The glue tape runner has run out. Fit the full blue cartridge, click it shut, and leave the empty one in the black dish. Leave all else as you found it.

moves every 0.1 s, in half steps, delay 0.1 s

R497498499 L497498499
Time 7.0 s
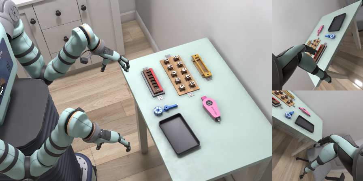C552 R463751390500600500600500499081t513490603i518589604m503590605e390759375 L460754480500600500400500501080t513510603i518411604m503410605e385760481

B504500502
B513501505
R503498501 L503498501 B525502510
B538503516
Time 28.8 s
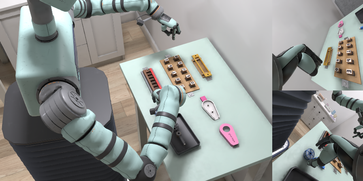C552 R504777449500600500466500594051t513507604i518571605m503571605e487739362 L522755524524597489413526542000t518463567i515461604m506464563e425737559

R494506499t500505500i500495500m500495500
R492514498500502500500
R493518497t500505500i500495500m500495500
R496516498501502497500t500504500i500495500m500495500
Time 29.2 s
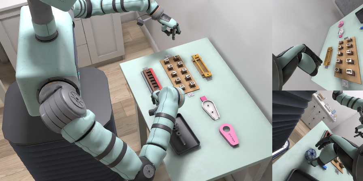C552 R503779449499600500467500594044t513511605i518567605m503567605e486740361 L522755524524597489413526542000t518463567i515461604m506464563e425737559

R496512498t500504500i500495500m500495500
R497508499t500504500i500495500m500495500
Rt500504500i500495500m500495500
R499500498t500504500i500495500m500495500
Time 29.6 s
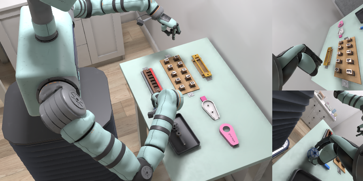C552 R502782449500600500467500594033t513515605i518561605m503561605e484741361 L522755524524597489413526542000t518463567i515461604m506464563e425737559

R499500498t500499500i500495500m500495500
R499500498t500504499i500498499m500499499
Rt501511498i499495499m501498499
Rt501519496i499492498m501497499
Ri499491498m500496499
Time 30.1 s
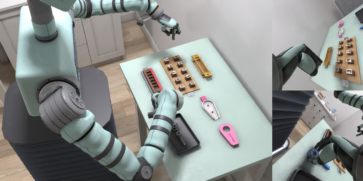C552 R502783449500600500467500594030t513516604i518559605m503558605e484741362 L522755524524597489413526542000t518463567i515461604m506464563e425737559

Rt501517496i500489497m500494498
hold
R499490498
R499478498
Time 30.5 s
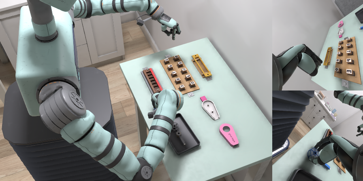C552 R502783449500600500467500594029t513517604i519558605m503558605e484741362 L522755524524597489413526542000t518463567i515461604m506464563e425737559

R506458498500506500500t501514497i499491498m500495499
R517446500500518500500t501512498i499493498m500496499
R544458504500538500500
R568478507500558500500e503502508
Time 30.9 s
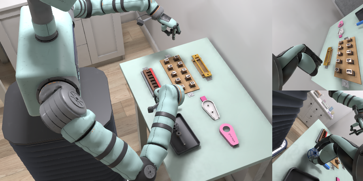C552 R506774450501600500477500597029t513517604i518559605m503559605e487738360 L522755524524597489413526542000t518463567i515461604m506464563e425737559

R581490508500572500500i499492499e496512515
R589494510502580499500t501515497i499491498m501495498e497512524
R593496509501582497500t502516496i499489497m501494498e501512533
R592498508501582497500t502517496e503512544
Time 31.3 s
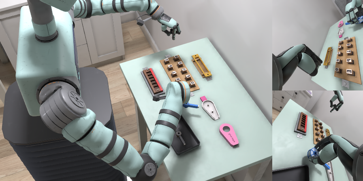C552 R522772452499600500524501597029t513517604i518559605m503559605e488739364 L523755524524597489413526542000t518463567i515461604m506464563e425737559

R593498509501582497500e505512557
R593498509501580497500
R585506508499576498500
R573510508498568497500
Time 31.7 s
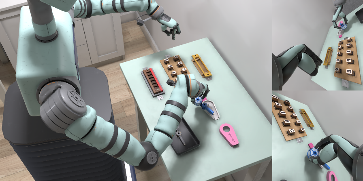C552 R545773454499600500580501561029t513517604i518559605m503558605e489741375 L522755524524597489413526542000t518463567i515461604m506464563e425737559

R549510505499546496500
R524508500499524496500
R508506497499510498500
R501504497499504498500
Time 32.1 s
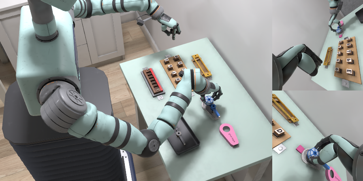C552 R554775455499600499594501535029t513517604i518559605m503558605e490740386 L523755524524597489413526542000t518463567i515461604m506464563e425737559

R499504498
hold
hold
hold
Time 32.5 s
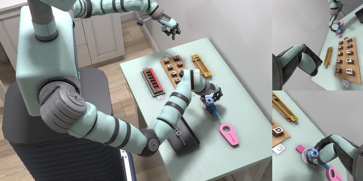C552 R555776455500600499594500534029t513517604i518559605m503558605e490740387 L522755524524597489413526542000t518463567i515461604m506464563e425737559

hold
R497502499500496500500
R496504501500494500500
R497506499
R499508498501498502500
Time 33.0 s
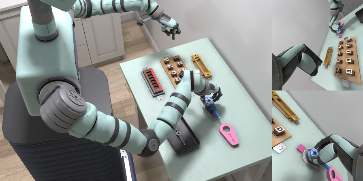C552 R554777456500600499593500536029t513517604i518559605m503558605e490740387 L522755524524597489413526542000t518463567i515461604m506464563e425737559

R498510497
R498508497
R499506498
R497506499
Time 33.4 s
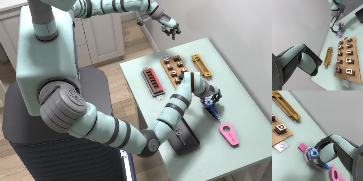C552 R554780456499600499593501537029t513517604i518559605m503558605e490741386 L522755524524597489413526542000t518463567i515461604m506464563e425737559

R497506499
hold
R498500497
hold
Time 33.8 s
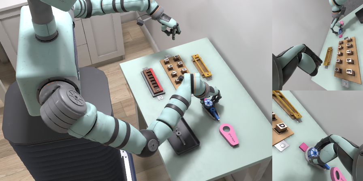C552 R554782456499600499593501537029t513517604i518559605m503558605e489741387 L522755524524597489413526542000t518463567i515461604m506464563e425737559

hold
hold
R499498498t500512498i500492499m500496499
Rt500503500i500498500m500499500
Rt500499500i500501500m500501500
